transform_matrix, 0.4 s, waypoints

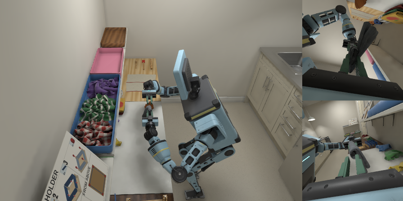R 451 -70 289, 1 99 -11, 100 -1 -1, 18. L 454 27 279, 0 -100 7, 100 0 -1, 18. Base. Camera 518 1239 1348, -5 -78 -62, -100 5 2
right matrix: 0.015 1.000 0.006 0.451 0.107 -0.007 0.994 -0.070 0.994 -0.014 -0.107 0.289; gripper: 0.018
left matrix: -0.013 1.000 -0.004 0.454 -0.067 -0.005 -0.998 0.027 -0.998 -0.013 0.067 0.279; gripper: 0.018
base: 0.000 0.000 0.000

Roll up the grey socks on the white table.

right matrix: 0.012 1.000 0.006 0.451 0.134 -0.008 0.991 -0.073 0.991 -0.011 -0.134 0.291; gripper: 0.023
left matrix: 0.018 1.000 -0.006 0.454 -0.072 -0.005 -0.997 0.027 -0.997 0.018 0.072 0.279; gripper: 0.016
